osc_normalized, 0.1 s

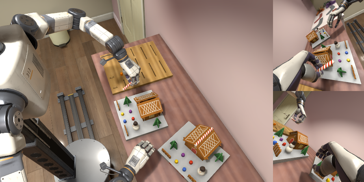R 490 -228 111, 46 49 -74, 52 53 67, 30, tips 15 24 124, 21 69 126, 4 69 125, -12 70 122, -27 72 109. L 489 120 182, -1 0 -100, -62 78 0, 8, tips 15 -34 124, 24 -57 125, 6 -57 126, -10 -43 56, -22 -42 51. Base. Camera 463 -589 1070, 4 59 -81, 98 -16 -7

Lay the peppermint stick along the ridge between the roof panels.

[0.000, 0.000, 0.000, 0.000, 0.000, 0.000, 0.37, 0.000, 0.000, 0.000, 0.000, 0.000, 0.000, 0.000, 0.000, 0.000, 0.000, 0.000, 0.000, 0.000, 0.000, 0.000, 0.043, -0.064, -0.001, -0.001, -0.005, -0.104, 1.00, 0.000, 0.000, 0.000, 0.000, 0.000, 0.000, 0.000, 0.000, 0.000, 0.000, 0.000, 0.000, 0.000, 0.000, 0.000, 0.000, 0.000, 0.000]
